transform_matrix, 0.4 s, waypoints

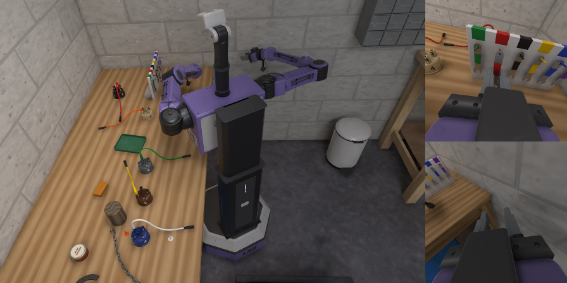R 549 -411 154, 85 33 -42, 37 -93 0, 36. L 653 109 106, 45 86 -26, 89 -47 0, 14. Base. Camera -883 459 1186, 62 -26 -74, -44 -90 -6
right matrix: 0.388 0.367 0.846 0.549 0.155 -0.930 0.332 -0.411 0.909 0.002 -0.418 0.154; gripper: 0.036
left matrix: 0.123 0.885 0.449 0.653 0.229 -0.465 0.855 0.109 0.966 -0.003 -0.260 0.106; gripper: 0.014
base: 0.000 0.000 0.000

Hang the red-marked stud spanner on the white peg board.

right matrix: 0.387 0.357 0.850 0.549 0.152 -0.934 0.323 -0.411 0.909 0.004 -0.416 0.154
left matrix: 0.126 0.881 0.457 0.662 0.228 -0.474 0.851 0.127 0.965 -0.003 -0.261 0.102; gripper: 0.010
base: 0.000 0.000 -0.001
